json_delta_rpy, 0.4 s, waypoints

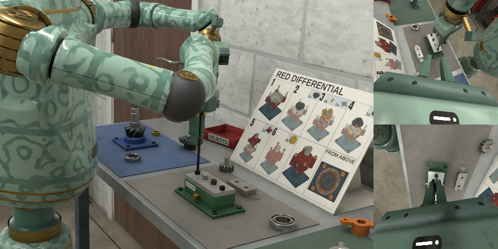R 385 58 140, 0 0 -100, 63 77 0, 6. L 411 209 256, 3 -77 -64, -100 -3 0, 22. Base. Camera 390 -1222 540, -2 96 -27, 100 3 3

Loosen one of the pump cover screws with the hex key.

{"right": {"position": {"x": -0.9, "y": -7.7, "z": -0.3}, "rotation": {"roll": 0.0, "pitch": -0.6, "yaw": 54.0}, "grip": 0.00}, "left": {"position": {"x": -0.2, "y": -0.2, "z": 0.0}}, "base": {"forward": 0.3, "left": 0.0, "turn_left": 0.0}}
